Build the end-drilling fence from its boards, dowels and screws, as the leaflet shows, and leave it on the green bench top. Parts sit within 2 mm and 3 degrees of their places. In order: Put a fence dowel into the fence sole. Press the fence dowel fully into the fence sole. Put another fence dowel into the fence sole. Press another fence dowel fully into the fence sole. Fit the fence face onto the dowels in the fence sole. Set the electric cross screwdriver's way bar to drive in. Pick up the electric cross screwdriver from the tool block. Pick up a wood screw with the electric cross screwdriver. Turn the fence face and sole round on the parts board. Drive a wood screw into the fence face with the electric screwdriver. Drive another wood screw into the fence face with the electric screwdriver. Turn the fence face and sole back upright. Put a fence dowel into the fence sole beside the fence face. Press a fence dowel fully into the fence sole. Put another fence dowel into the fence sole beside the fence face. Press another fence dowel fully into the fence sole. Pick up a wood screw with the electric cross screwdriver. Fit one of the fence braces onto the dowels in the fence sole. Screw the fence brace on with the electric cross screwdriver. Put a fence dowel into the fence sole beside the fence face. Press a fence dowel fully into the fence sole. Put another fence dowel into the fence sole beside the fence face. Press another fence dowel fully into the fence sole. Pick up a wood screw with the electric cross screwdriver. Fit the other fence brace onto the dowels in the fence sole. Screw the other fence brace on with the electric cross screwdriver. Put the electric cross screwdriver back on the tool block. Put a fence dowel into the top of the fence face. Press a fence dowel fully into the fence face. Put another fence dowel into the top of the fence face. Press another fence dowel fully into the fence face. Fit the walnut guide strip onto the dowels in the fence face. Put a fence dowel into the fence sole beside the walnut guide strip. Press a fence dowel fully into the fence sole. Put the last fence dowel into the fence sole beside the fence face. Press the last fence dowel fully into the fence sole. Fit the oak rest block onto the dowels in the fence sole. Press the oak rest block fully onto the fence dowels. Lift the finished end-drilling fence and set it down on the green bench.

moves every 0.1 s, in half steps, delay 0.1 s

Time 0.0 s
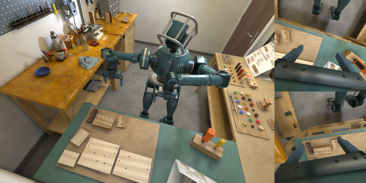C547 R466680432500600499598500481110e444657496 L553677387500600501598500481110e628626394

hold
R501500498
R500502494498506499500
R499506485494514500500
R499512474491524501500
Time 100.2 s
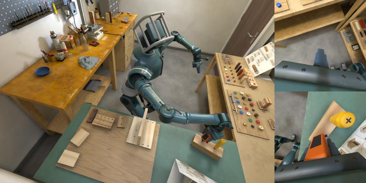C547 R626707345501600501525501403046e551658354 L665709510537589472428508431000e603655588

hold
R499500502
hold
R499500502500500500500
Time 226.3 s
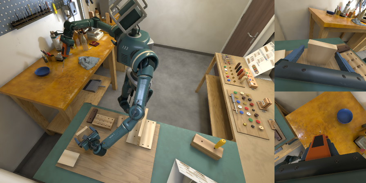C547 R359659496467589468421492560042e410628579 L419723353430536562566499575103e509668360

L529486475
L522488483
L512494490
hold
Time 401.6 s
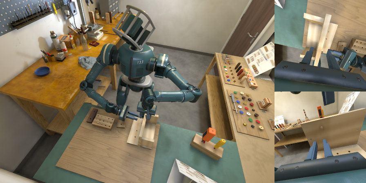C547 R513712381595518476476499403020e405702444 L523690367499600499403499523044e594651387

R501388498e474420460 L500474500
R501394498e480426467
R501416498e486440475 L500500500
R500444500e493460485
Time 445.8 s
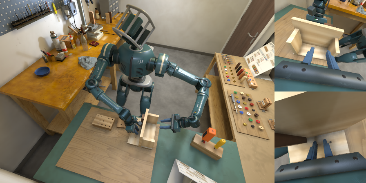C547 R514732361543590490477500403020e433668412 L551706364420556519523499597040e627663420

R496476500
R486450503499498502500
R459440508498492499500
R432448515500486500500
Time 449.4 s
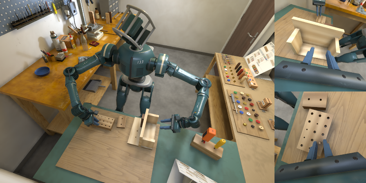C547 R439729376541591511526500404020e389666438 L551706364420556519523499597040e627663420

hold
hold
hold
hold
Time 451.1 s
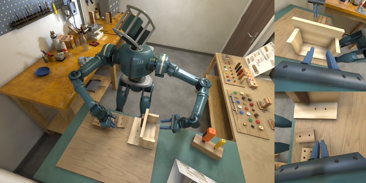C547 R475718364542591501502501400006e404661423 L551707364420556519523499597040e627663420

R601512465498520499500
R598516467500520500500
R596522468500520500500
R588528471498518499500
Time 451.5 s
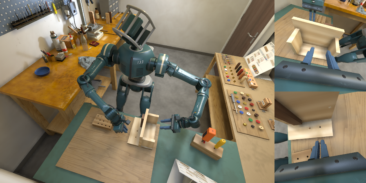C547 R499722355542591494485501401006e425663413 L551706364420556519523499597040e627663420

R566530478498514499500
R540526485498508499500
R518514492498504499500
R505504498500502500500
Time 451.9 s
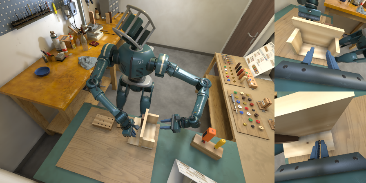C547 R509727352541591491478500402006e435666411 L551707364420556519523499597040e627663420

hold
hold
hold
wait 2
R504506506498500499500
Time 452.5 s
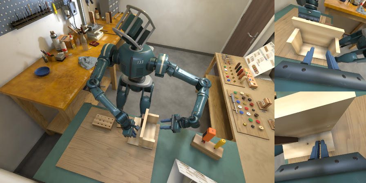C547 R509727352541591491477500403006e436666411 L551707364420556519523499597040e627663420

R508510512
R507512511499500497500
R503510503
hold
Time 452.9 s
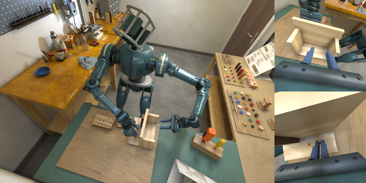C547 R510729354542590490477500403006e435667411 L551707364420556519523499597040e627663420

hold
R500500500
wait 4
R500502500
R500506500
R500510500499500502500
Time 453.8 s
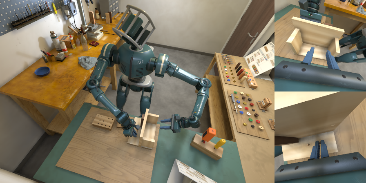C547 R510730353542590490477500403006e435668411 L551706364420556519523499597040e627663420

R500514500
R500516500
R500514500
R500512500
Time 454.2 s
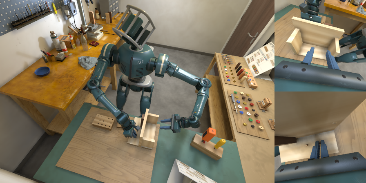C547 R510733353542590489477499403006e435669411 L551707364420556519523499597040e627663420

R500510500
R500510500
hold
hold
R497504501502500501514
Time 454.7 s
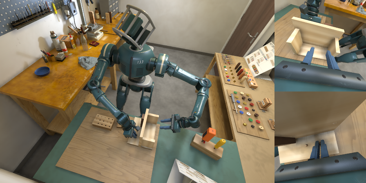C547 R510733353542590489477499403006e436669412 L551706364420556519523499597040e627663420

R498502499
R501494498
R504488500
R506480500
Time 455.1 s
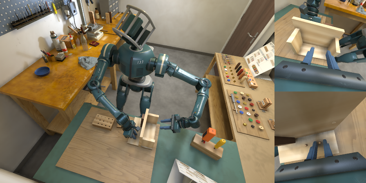C547 R510733353542590490477500403020e436669411 L551707364420556519523499597040e627663420

R507476503
R507480509
R508488514
R505502515
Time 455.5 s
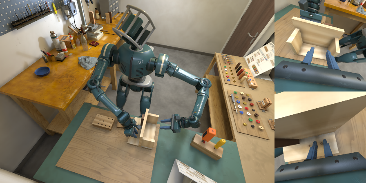C547 R512729354542590490477500403020e436667411 L551706364420556519523499597040e627663420

R504512512
R502522507
R501526503
R501530503500500500500
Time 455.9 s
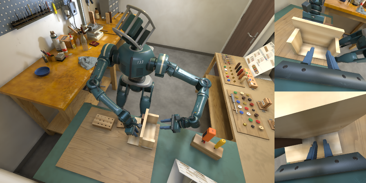C547 R513730356542590490477500403020e435667411 L551706364420556519523499597040e627663420

R501536503
R501534503
hold
hold
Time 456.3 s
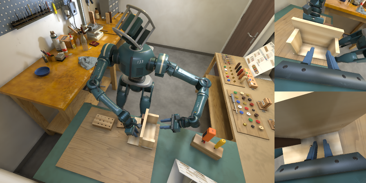C547 R513732356542590488477498403020e435668412 L551706364420556519523499597040e627663420

R501508503
R499488502
R501466503
R500452500
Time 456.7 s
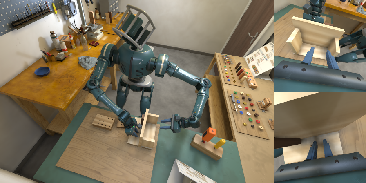C547 R513732356542590489477499403020e435668411 L551707363420556519523499597040e627663420

R500468500
R500490500
hold
hold
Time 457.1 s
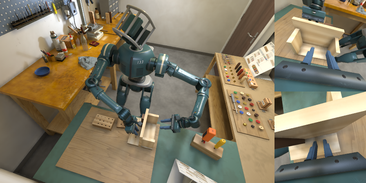C547 R513725357542590490477500403020e434664411 L551706363420556519523499597040e627663420

R487494512500498500540
R470488527499496502540
R448484547501494503540e435472514
R431488564503490503540e415474526
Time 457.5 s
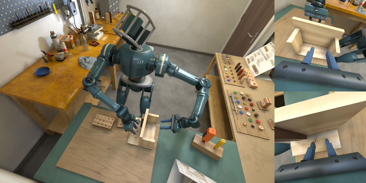C547 R509723361541591490479499402038e429663412 L551706364420556519523499597040e627663420

R421496573503488503540
R420508576502488505540
R420520575502488505540
R427528569503488503540
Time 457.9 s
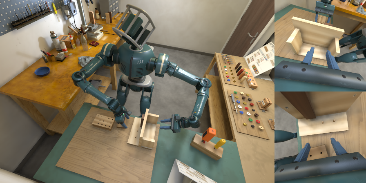C547 R492723376539592494487499401074e411659419 L551707364420556519523499597040e627663420

R443530553503490503500
R464526533501494503500
R485516516
hold
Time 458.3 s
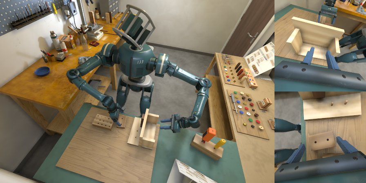C547 R481729386538593497493500400109e400661426 L551707364420556519523499597040e627663420

hold
R500500500
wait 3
R499508497
R498516495
R498528495
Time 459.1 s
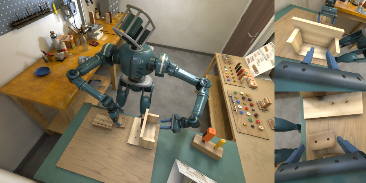C547 R481730386537593497493500400109e399661427 L551706364420556519523499597040e627663420

R498536495
R499538497
R499534497
R498524499
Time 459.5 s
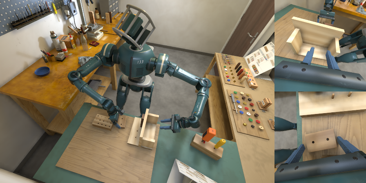C547 R481737385537593498493500400109e401665427 L551706364420556519523499597040e627663420

R500514500
R500506500
hold
R500504500500500500500
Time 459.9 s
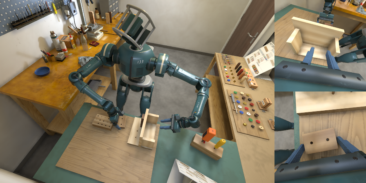C547 R481740385537593497493500400109e401667427 L551706364420556519523499597040e627663420

hold
hold
R500504500500500500460
R500504500500500500460
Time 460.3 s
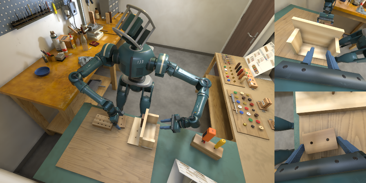C547 R481740384537593497493500400109e401667427 L551706364420556519523499597040e627663420

R500504500500500500460
R500504500500500500490
R500504500500500500490
R500504500500500500490
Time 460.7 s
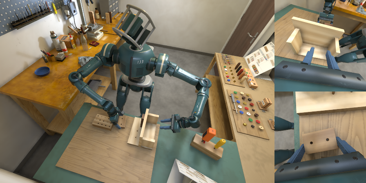C547 R481740385538593497493500400099e401667427 L551706364420556519523499597040e627663420

hold
hold
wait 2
R500492500
R500478500
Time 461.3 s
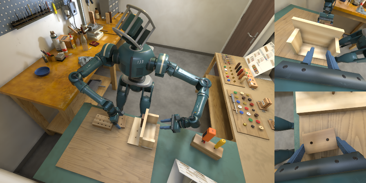C547 R481740385537593497493500400099e401667427 L551706364420556519523499597040e627663420

R500452500
R500430500e492456499
R501408498
R501394498
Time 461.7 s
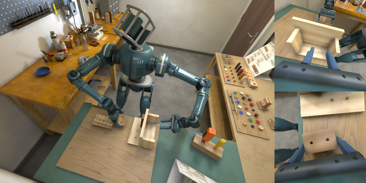C547 R481731385538593497493499400099e400661427 L551707364420556519523499597040e627663420

R499384497
R499382497
R501384498
R501390498
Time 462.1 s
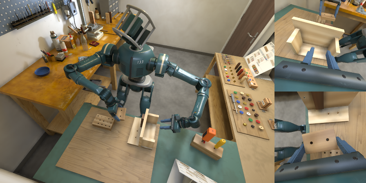C547 R481707384538593497493499400099e398650428 L551706364420556519523499597040e627663420

R500414500500502500500
R500440500
R500470500
hold
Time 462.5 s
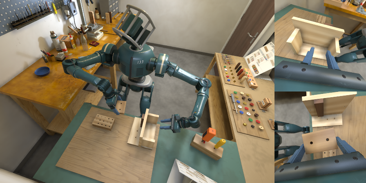C547 R481688385538593497492499400099e398641429 L551706364420556519523499597040e627663420

hold
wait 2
R501502498
hold
hold
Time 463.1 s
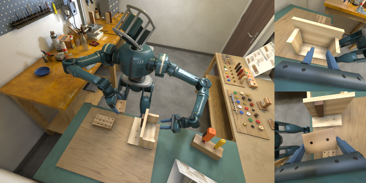C547 R481687385538593497492500400099e398641429 L551706364420556519523499597040e627663420

hold
B500500504
B500500515
B500500530
B500500545
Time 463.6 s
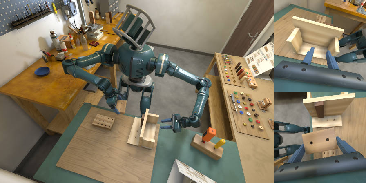C547 R482687384538593497494500400099e399641427 L553706364419556518521499598040e628663422

B500500557
B500500566
B500500570
B500500570
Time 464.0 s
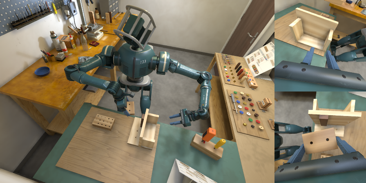C547 R499687381538593503510500401099e410641410 L572706373417556505505499600040e636663442

B500500565
B500500558
B500500546
B500500531
